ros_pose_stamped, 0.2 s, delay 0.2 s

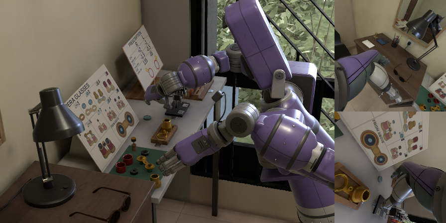R 580 -370 113, -8 -61 -79, 99 -13 0, 55, tips 15 -1 124, 15 96 126, 7 43 74, -10 41 66. L 296 363 382, 48 -57 -67, -62 -76 20, 96, tips 15 12 123, 21 -106 124, 4 -106 125, -13 -107 122. Base. Camera -33 1544 1169, 25 -84 -48, -96 -28 -2
right_pose: {position: {x: 0.5802, y: -0.3703, z: 0.1131}, orientation: {x: 0.712, y: 0.623, z: -0.245, w: 0.212}}
right_gripper: {position: 0.0551}
right_thumb: {thumb_x: 0.0152, thumb_y: -0.0005, thumb_z: 0.1245}
right_index: {index_x: 0.0148, index_y: 0.0958, index_z: 0.1262}
right_middle: {middle_x: 0.0066, middle_y: 0.0433, middle_z: 0.0743}
right_ring: {ring_x: -0.0103, ring_y: 0.0406, ring_z: 0.0657}
left_pose: {position: {x: 0.2963, y: 0.3631, z: 0.3824}, orientation: {x: 0.873, y: -0.269, z: 0.342, w: 0.222}}
left_gripper: {position: 0.0960}
left_thumb: {thumb_x: 0.0150, thumb_y: 0.0120, thumb_z: 0.1231}
left_index: {index_x: 0.0211, index_y: -0.1056, index_z: 0.1242}
left_middle: {middle_x: 0.0040, middle_y: -0.1062, middle_z: 0.1253}
left_ring: {ring_x: -0.0126, ring_y: -0.1069, ring_z: 0.1215}
base: {forward: 0.0000, left: 0.0000, turn_left: 0.000}

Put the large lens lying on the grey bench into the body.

right_pose: {position: {x: 0.5878, y: -0.3770, z: 0.1117}, orientation: {x: 0.732, y: 0.607, z: -0.238, w: 0.198}}
right_gripper: {position: 0.0307}
right_thumb: {thumb_x: 0.0152, thumb_y: 0.0157, thumb_z: 0.1245}
right_index: {index_x: 0.0150, index_y: 0.0798, index_z: 0.1258}
right_middle: {middle_x: 0.0066, middle_y: 0.0433, middle_z: 0.0742}
right_ring: {ring_x: -0.0103, ring_y: 0.0406, ring_z: 0.0658}
base: {forward: 0.0000, left: -0.0001, turn_left: 0.000}
